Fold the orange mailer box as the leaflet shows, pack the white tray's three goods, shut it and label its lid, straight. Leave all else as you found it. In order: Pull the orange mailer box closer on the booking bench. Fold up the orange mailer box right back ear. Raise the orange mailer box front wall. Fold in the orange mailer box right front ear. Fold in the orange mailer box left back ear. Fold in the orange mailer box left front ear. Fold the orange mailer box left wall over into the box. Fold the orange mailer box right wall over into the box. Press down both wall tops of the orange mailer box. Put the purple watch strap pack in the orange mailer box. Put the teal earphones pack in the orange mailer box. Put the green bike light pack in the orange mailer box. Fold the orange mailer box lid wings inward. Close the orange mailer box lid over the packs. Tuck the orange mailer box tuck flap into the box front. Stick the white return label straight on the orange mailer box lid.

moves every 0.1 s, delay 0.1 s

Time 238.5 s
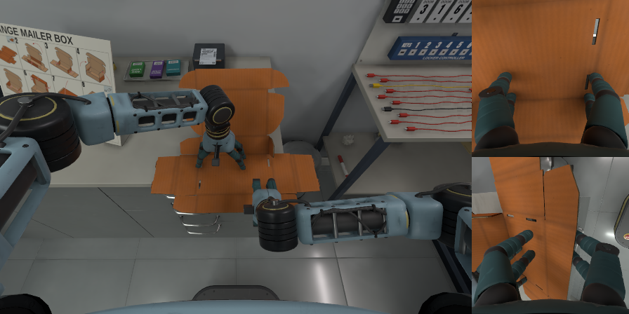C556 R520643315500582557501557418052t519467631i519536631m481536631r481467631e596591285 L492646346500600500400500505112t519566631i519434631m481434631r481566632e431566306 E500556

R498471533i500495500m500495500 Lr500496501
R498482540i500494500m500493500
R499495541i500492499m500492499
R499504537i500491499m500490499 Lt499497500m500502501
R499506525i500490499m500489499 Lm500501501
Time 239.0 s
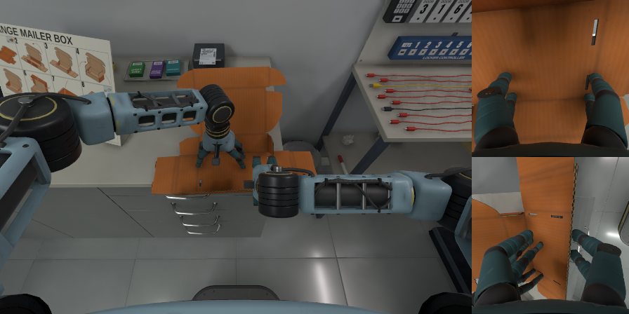C556 R520634326500582557501557418055t519467631i519538631m481539631r481467631e596586289 L491646346500600500400500504112t518566631i519434631m481435631r481566631e431566306 E500556

R499505515m500490499 Lr500496501
R499503508i500493500m500490500 Lt500498501
hold
Ri500494500m500490500
R500500501m500490499 Lm500501501
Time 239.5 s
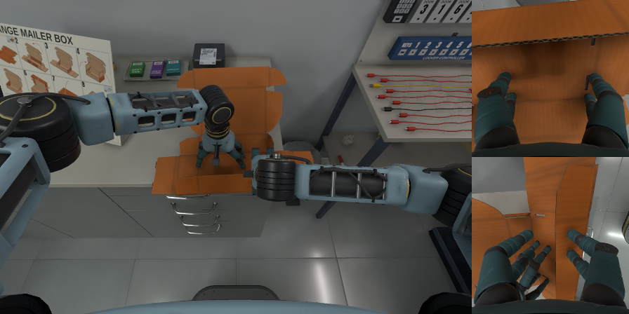C556 R520635332499583556501556417048t519467631i519532631m481535631r481467631e595586290 L492646346501600501400501504112t518566631i519434631m481435632r481565631e431566306 E500556

R500494489i500497500 Lr500497502
R501489475 Lm500501500
R503489462i500499500
R507491456i500501500m500496500 Lt500499501r500497501
R517487458499501500500i500504500m500498500
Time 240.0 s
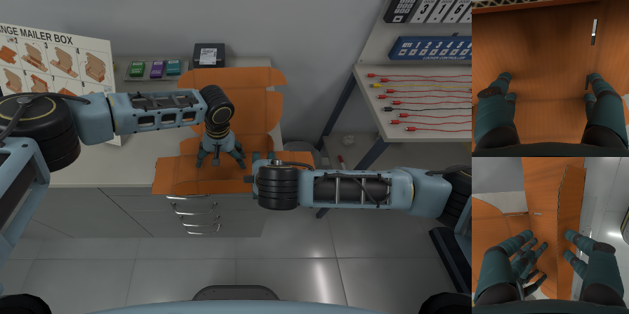C556 R520633326499582557501557418045t519467631i519528631m481528631r481467631e596586288 L492646346500600500400500504112t518566631i519434631m481435632r481566631e431566306 E500556

R526481464496501501500m500503500
R530484471491503502500m500506501 Lm500500499
R530492477485504504500i500502500m500506501 Lr500498501
R529500480481505505500
R528504481478506506500m500503500
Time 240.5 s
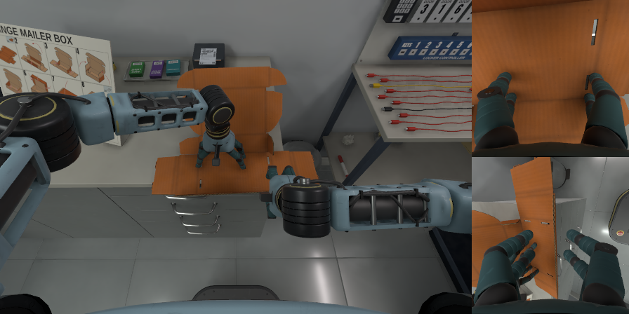C556 R528628312498586551498551414049t519467631i519532631m481530631r481467631e605583283 L492646346500600500400500504112t519566631i519434631m481435631r481566631e431566306 E500556

R527506482478506506500 Lm500499501
R527507482478506506500
R525510484479506506500
R523516485481506506500
R516531490486504504500
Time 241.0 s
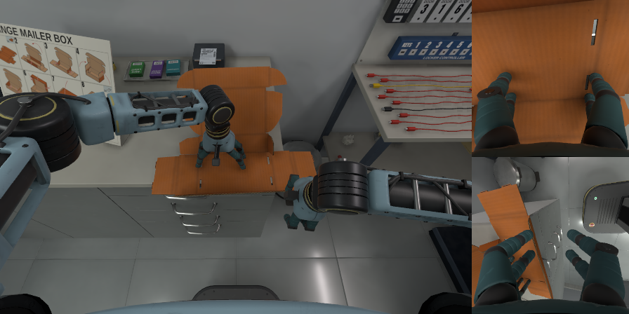C556 R539631304494597525488524404049t519467631i519533631m481533631r481467631e616576273 L492646346500600500400500504112t519566631i519434631m481434631r481566631e431566306 E500556

R509544494 Lt500498500
R503539497
hold
R500510499
hold
